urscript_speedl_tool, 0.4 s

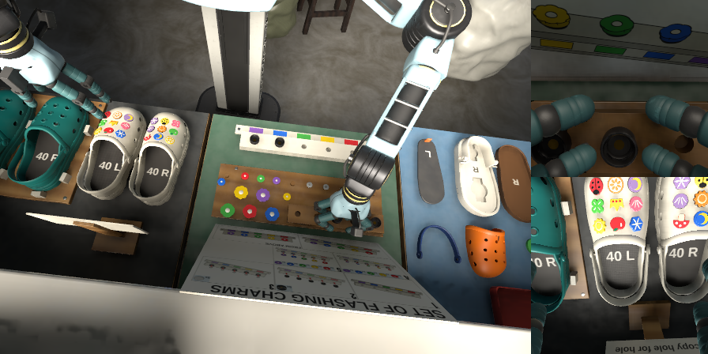R -353 470 328, 0 100 0, 99 0 -15, 112, tips 19 -66 131, 19 66 131, -19 66 131, -19 -66 131. L 224 678 128, -3 94 -33, -99 1 11, 28, tips 19 22 109, 19 -22 109, -19 -23 109, -19 23 109. Base. Camera 710, 6 93 35, 100 -6 0

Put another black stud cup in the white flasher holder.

speedl(in_tool([0.000, 0.000, 0.000, 0.00, 0.00, 0.00]), a=5) # right
rq_move(0) # right
set_thumb([0.000, 0.000, 0.000]) # right
set_index([0.000, 0.000, 0.000]) # right
set_middle([0.000, 0.000, 0.000]) # right
set_ring([0.000, 0.000, 0.000]) # right
speedl(in_tool([-0.002, 0.000, 0.004, 0.00, 0.00, 0.00]), a=5) # left
rq_move(223) # left
set_thumb([0.000, -0.023, 0.000]) # left
set_index([0.000, 0.019, 0.001]) # left
set_middle([0.000, 0.020, 0.000]) # left
set_ring([0.000, -0.021, 0.000]) # left
set_base([0.000, 0.000, 0.000])
